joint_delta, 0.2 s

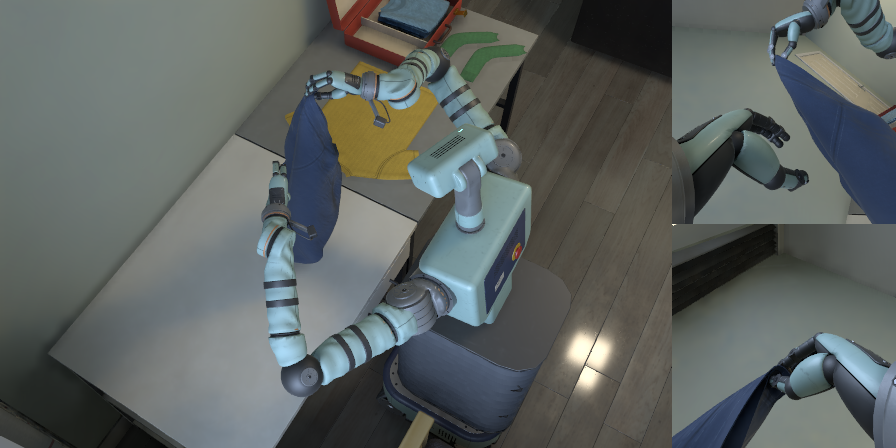R joints 115 51 -38 111 65 -84 86, 475 12 774, 76 44 -47, 41 23 88, 0, tips 15 34 103, 17 47 106, 4 44 104. L joints 70 90 -21 117 126 -37 8, 475 160 619, 43 -60 -67, -39 54 -74, 44, tips 13 -11 105, 18 -68 105, 4 -68 105. Torso joints 202. Base. Camera -186 842 1955, 31 -41 -86, -85 -53 -6

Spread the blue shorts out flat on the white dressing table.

R500500500500500500500500t503528484i499477488m500492496 L500500500500500500500501t500500500i500500500m500499500 B500500500
